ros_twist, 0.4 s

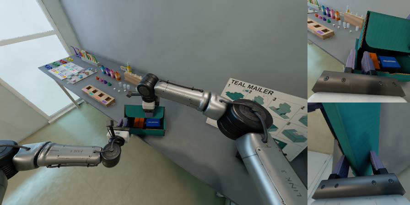R 588 20 924, 8 -1 -100, 99 -7 8, 57. L 539 159 872, 98 -7 -18, -8 -100 -2, 20. Head 0 47. Camera 240 0 1354, 68 0 -73, 0 -100 0

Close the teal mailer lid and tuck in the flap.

right_twist: {linear: {x: -0.044, y: 0.005, z: -0.063}, angular: {x: -0.04, y: -0.66, z: 0.00}}
right_gripper: {position: 0.057}
left_twist: {linear: {x: -0.008, y: 0.031, z: 0.031}, angular: {x: 0.83, y: -0.15, z: -0.08}}
left_gripper: {position: 0.030}
head: {pan: 0.00, tilt: 0.00}
